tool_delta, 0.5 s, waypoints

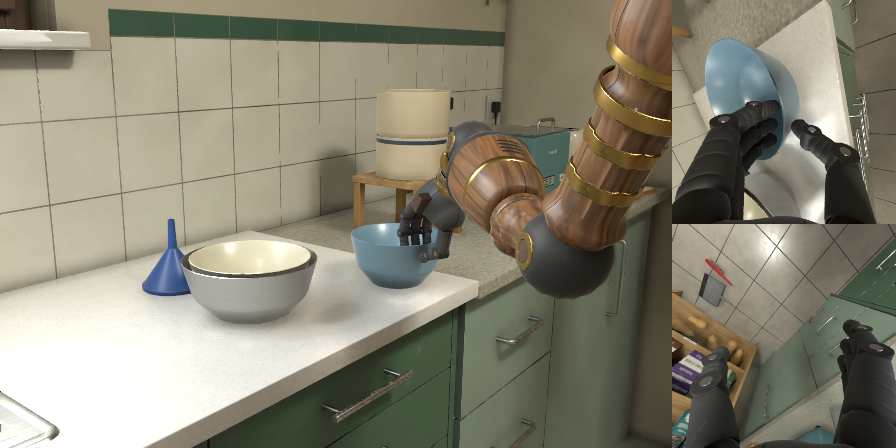R 706 203 1225, 0 100 0, -100 0 -10, 126, tips 0 -75 145, 23 74 147, 0 74 147, -23 74 147. L 148 322 1175, -25 82 52, 36 58 -74, 15, tips 0 18 145, 23 -14 147, 0 -15 147, -23 -15 147. Camera 408, 0 23 97, 100 0 0

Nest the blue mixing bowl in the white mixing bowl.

R500500500 L500501502500500500485t500491500i500504500m500509500r500510500
